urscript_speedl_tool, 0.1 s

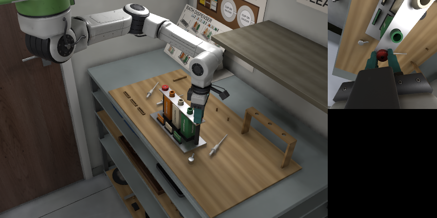R 135 789 973, 0 100 0, 31 0 95, 28. Base. Camera 950, 0 61 79, 100 0 0

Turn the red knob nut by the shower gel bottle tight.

speedl(in_tool([0.000, 0.000, 0.000, 0.00, 0.00, 0.00]), a=5)
rq_move(139)
set_base([0.000, 0.000, 0.00])
